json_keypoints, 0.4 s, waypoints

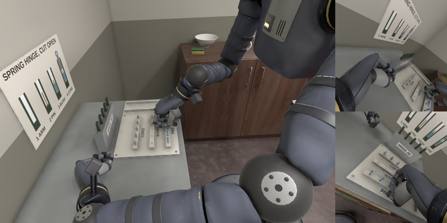R 416 -32 14, 2 2 -100, 100 -2 2, 0, tips 17 39 101, 20 51 103, 6 44 72, -10 40 64, -21 40 58. L 590 139 69, -37 -86 -34, -92 40 0, 0, tips 14 -39 123, 22 -48 125, 4 -49 125, -12 -51 122, -28 -53 110. Base. Camera 436 547 499, -4 -81 -58, -100 7 -3
{"right": {"points": [413.6, -34.0, 133.7, 405.6, -31.7, 13.6, 425.6, -32.0, 13.9], "thumb": [17.2, 38.6, 101.1], "index": [19.9, 51.2, 102.8], "middle": [6.0, 43.9, 72.3], "ring": [-10.1, 40.2, 64.5], "little": [-21.5, 39.7, 58.5]}, "left": {"points": [634.4, 242.7, 110.3, 580.6, 143.2, 69.0, 599.0, 135.3, 69.1], "thumb": [13.7, -39.4, 122.9], "index": [21.7, -48.3, 124.9], "middle": [3.8, -49.0, 124.5], "ring": [-12.3, -50.9, 121.8], "little": [-27.6, -53.1, 109.6]}, "base": [0.0, 0.0, 0.000]}

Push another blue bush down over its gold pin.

{"right": {"points": [413.3, -36.3, 111.2, 402.9, -35.7, -8.8, 422.9, -36.1, -8.8], "thumb": [17.0, 36.3, 105.7], "index": [18.9, 52.7, 107.2], "middle": [5.8, 43.1, 73.2], "ring": [-10.1, 40.2, 64.2], "little": [-20.6, 38.9, 59.2]}, "left": {"points": [636.6, 242.5, 108.8, 582.8, 143.1, 67.6, 601.1, 135.1, 67.7], "thumb": [14.3, -42.2, 122.8], "index": [22.3, -50.6, 124.8], "middle": [3.9, -49.3, 123.9], "ring": [-12.3, -51.2, 121.7], "little": [-27.5, -53.5, 109.6]}, "base": [0.1, 0.0, 0.000]}
